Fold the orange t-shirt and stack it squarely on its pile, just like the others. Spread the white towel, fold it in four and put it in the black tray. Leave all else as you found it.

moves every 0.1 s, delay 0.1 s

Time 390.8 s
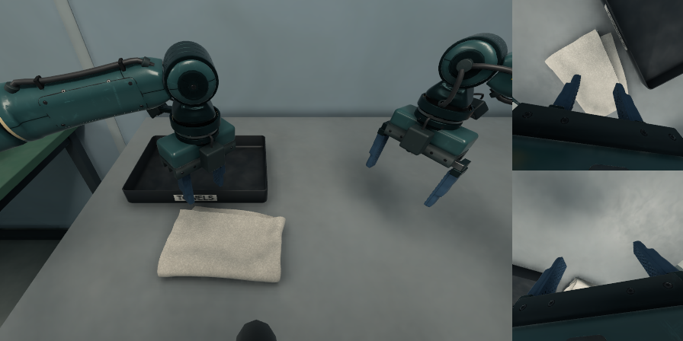C541 R567580337491600500557505418110e620529279 L476582333494600507570500571054e410537305 E500540

L482497506497483498500
L483498506498483499500
L483498506498483499500e490496494
L483498506498483499500
R500500500 L483498506498483498500
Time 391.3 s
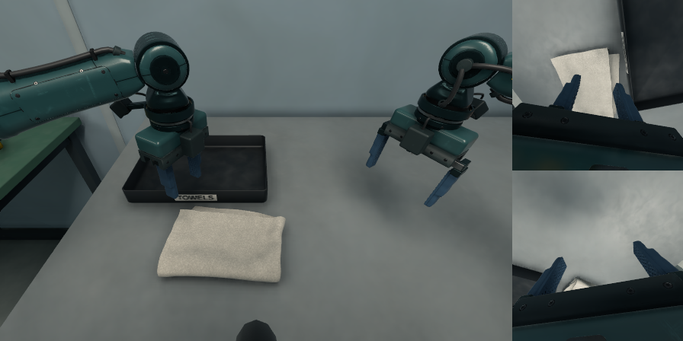C541 R567580337491600500557505418110e620529279 L467580336495600501544501590054e404537301 E500540

L484498505498484498500
L485499505498484499500
L487499504498485499500
L489500503498487499500
L492500503498491499500
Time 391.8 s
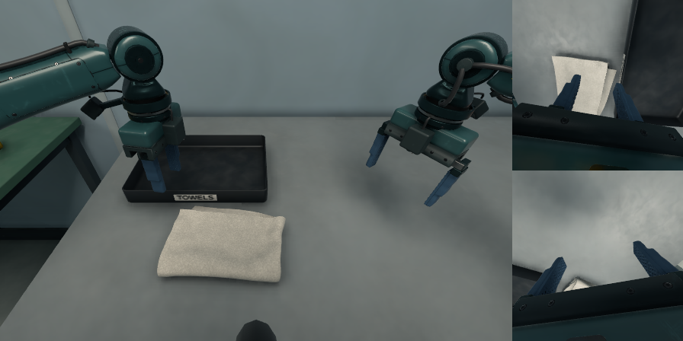C541 R567579337491600500557505418110e620529279 L459579339499600496517504599054e399537298 E500540

L495500502499494499500
L497500501
L499500500500499500500
hold
hold
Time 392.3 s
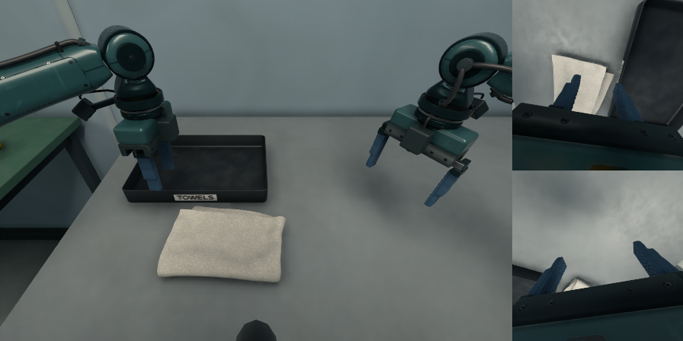C540 R567579337491600500557505418110e620529279 L457579340500600495509505599054e398538297 E500540

R492500500500497500495
R484501499501494500500
R475502499501490501495
R470503499502488501500e489497513
R465505498502486501495e487497515
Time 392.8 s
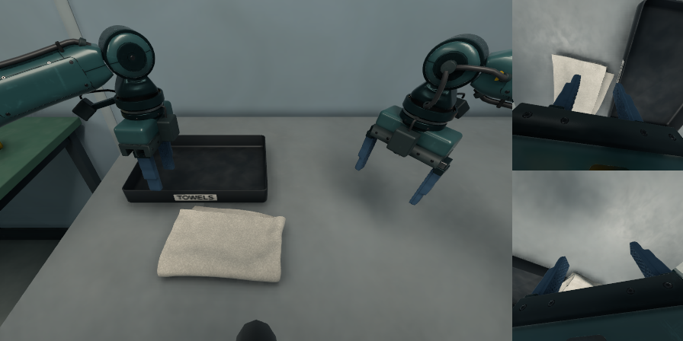C540 R560580337490600501565507424100e618529282 L457579340500600495509505599054e398538297 E500540

R463506498503485502500e485498516
R463509498503484502495
R464510498503484502500
R465510498503484502495
R466511498503485501500
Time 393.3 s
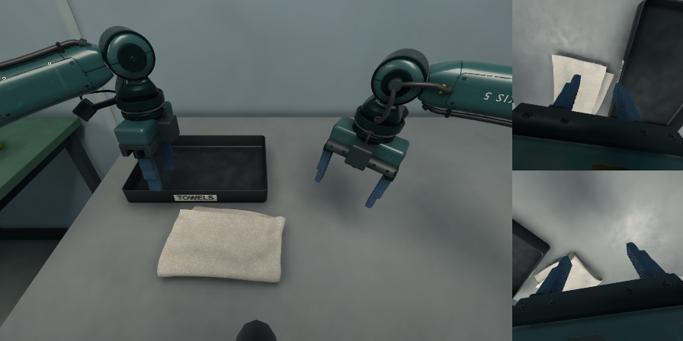C541 R541584336488599503583512446086e610529291 L457580340500600495509505599054e398538297 E500540

R466513498502486501495
R467515498501486501500
R468518497500486501495
R470521497500487501500
R474521497501488501495e480507512
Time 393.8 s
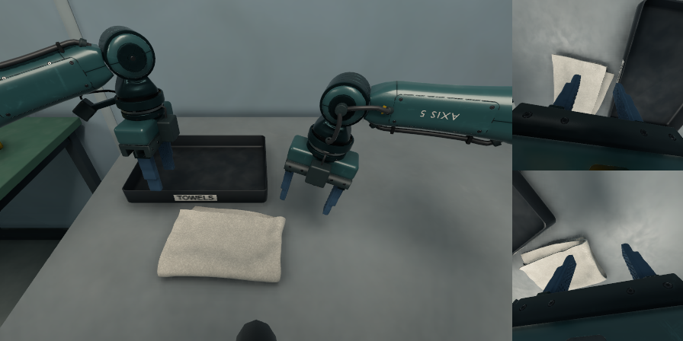C541 R523592335486599501594514470075e599532300 L457580340500600495509505599054e398538297 E500540

R479519498501490501500
R484515499500493501495
R489511499500495501500
R494506499500497500495
R498502499500499500500
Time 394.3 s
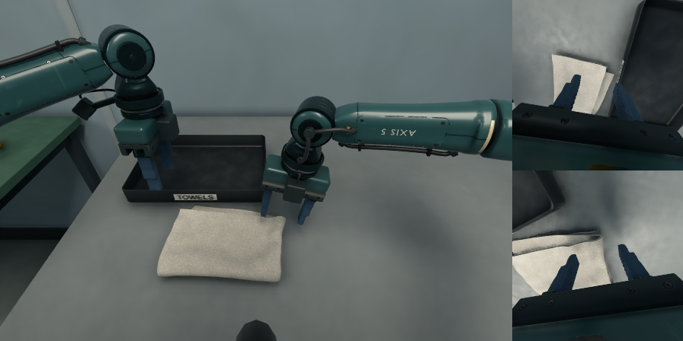C541 R514600334485599500598515484061e591536304 L457579340500600495509505599054e398538297 E500540

R500500500500500500495
hold
R500500500500500500495
R500500500
R500500500500500500495
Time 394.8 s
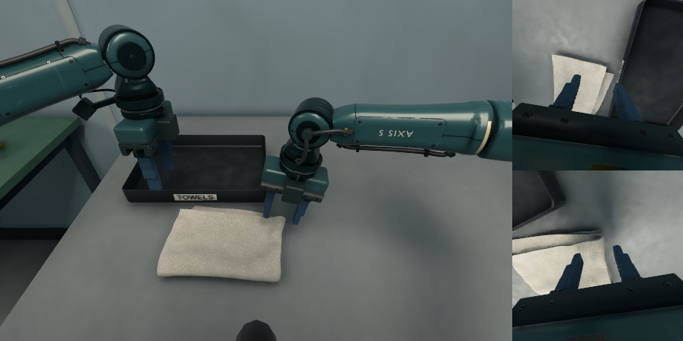C541 R514601334485599499598515485050e590536305 L457579340500600495509505599054e398538297 E500540

hold
R500500500500500500497
R500501500
R500502499
R499505498500501499500
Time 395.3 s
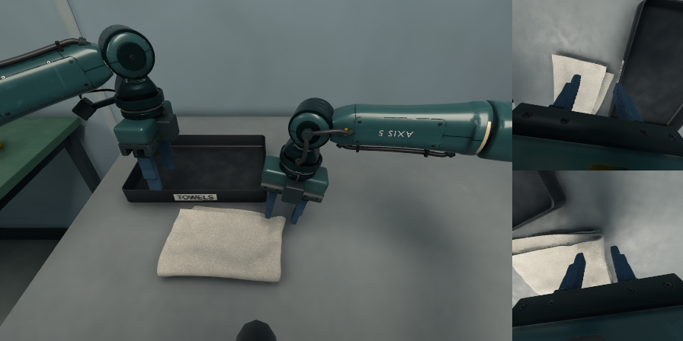C541 R514601334485599499598515485042e590536305 L457579340500600495509505599054e398538297 E500540

R498508497
R498509497501500499500
R499510497501500498500
R499510498
R500510499
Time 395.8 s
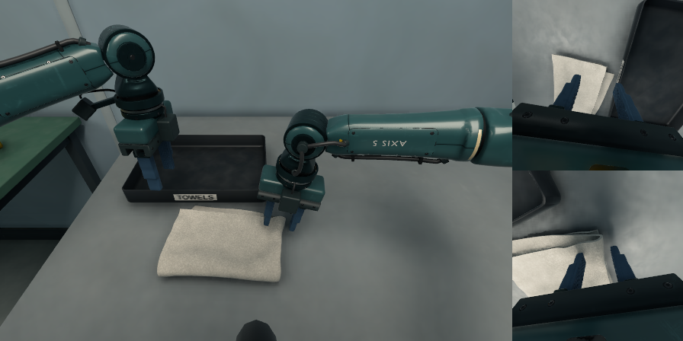C540 R513605333487599500598513484042e589538305 L457579340500600495509505599054e398538297 E500540

R500508501
R500506501
R500503500
hold
hold
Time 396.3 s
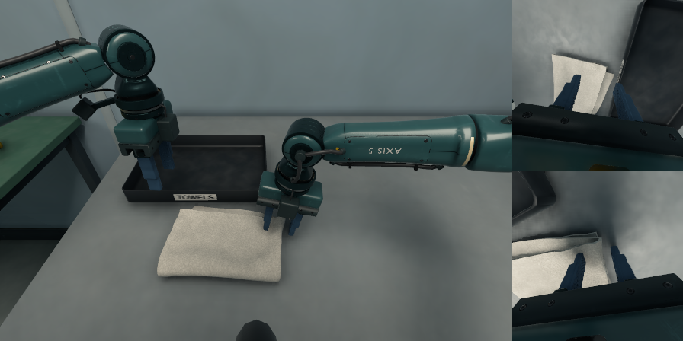C541 R513608333487599500598513484042e588539306 L457579340500600495509505599054e398538297 E500540

R499500500500500500497
R498500500500500500508
R497500500500500500497
R497500500
R497500501500500500497
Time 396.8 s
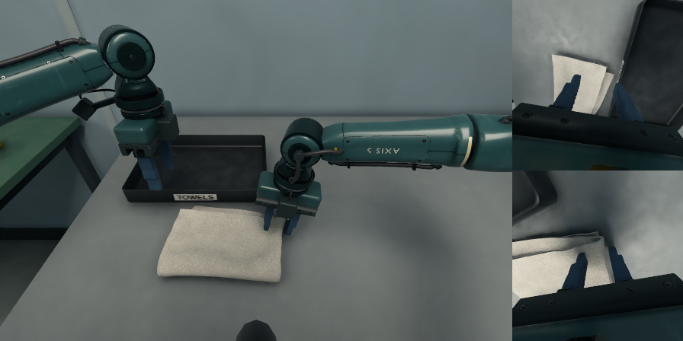C541 R512608333487599501598513484036e588539306 L457579340500600495509505599054e398538297 E500540

R497500501
R498500500500500500497
R498500500
R497500500500500500497
R497500500
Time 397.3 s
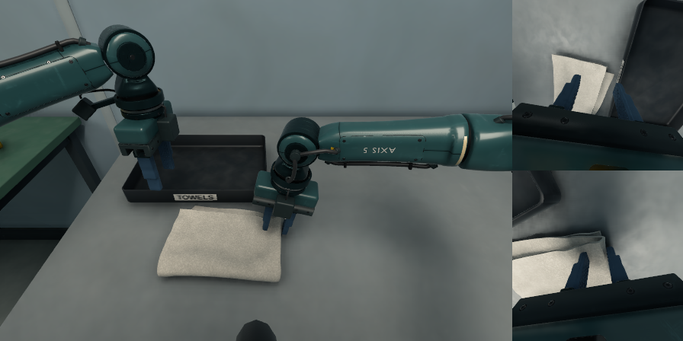C541 R511608333487599501598513484027e587540306 L457579340500600495509505599054e398538297 E500540

R497500500500500500497
R498500501
R499500501500500500497
hold
R500501500500500500497
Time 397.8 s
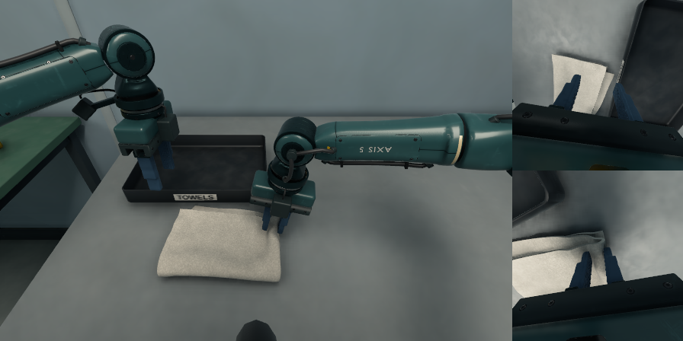C541 R510608333487599501598513484021e585540307 L457579340500600495509505599054e398538297 E500540

hold
R500501500500500500497
R500500500
R500500500500500499497
hold
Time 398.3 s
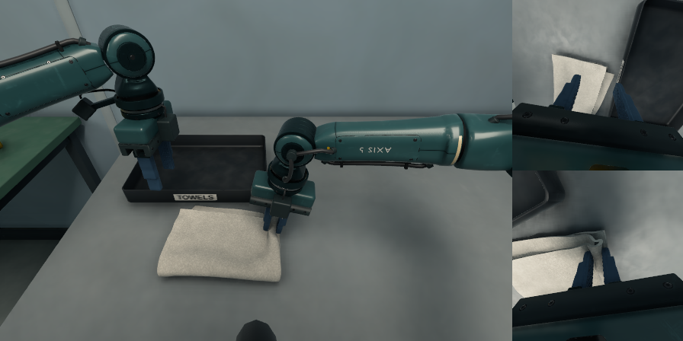C540 R510608333487599501598513484013e585540307 L457579340500600495509505599054e398538297 E500540

R500501500500500500497
hold
hold
R501500500500500500497
hold
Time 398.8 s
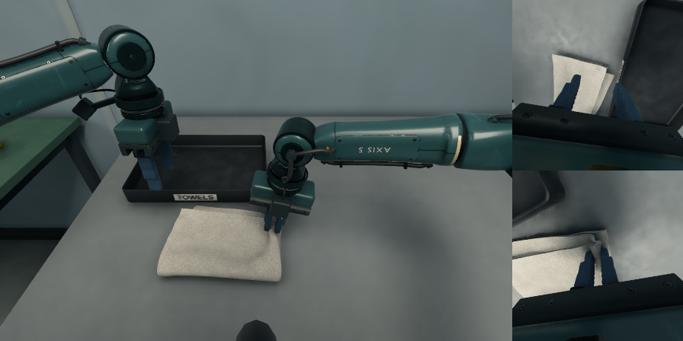C540 R510608333487599501598513484010e585540307 L457579340500600495509505599054e398538297 E500540

R500500500500500500497
hold
hold
hold
R500496498499500499500
R499491495
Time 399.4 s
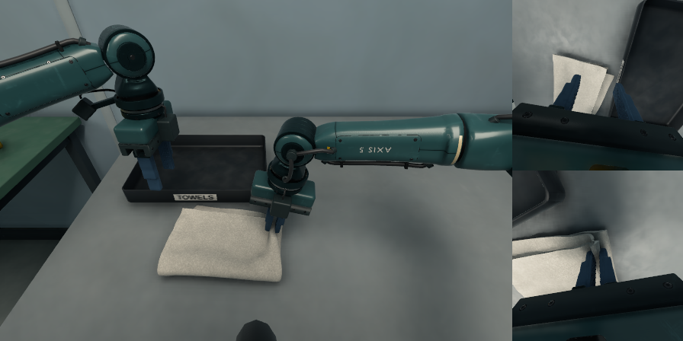C540 R510608333487599501598513484008e585540307 L457579340500600495509505599054e398538297 E500540

R498485492
R499481490499500499500
R499479487498499499500
R498479485498499499500
R497480484498500499500
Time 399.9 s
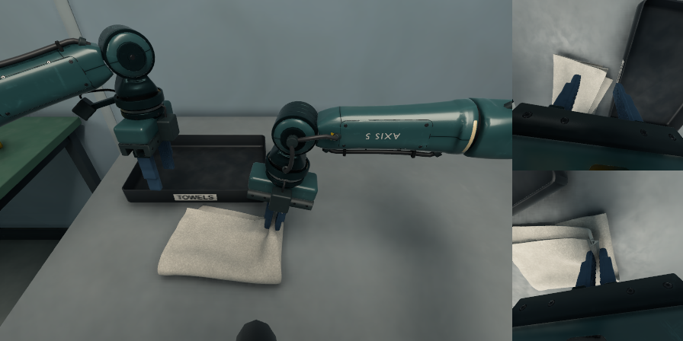C541 R509599328489599498598511484008e586536306 L457579340500600495509505599054e398538297 E500540

R497481483498500499500
R497481481497500499500
R498482480496501499500e498487499
R498483478495502499500
R497484476495502499500
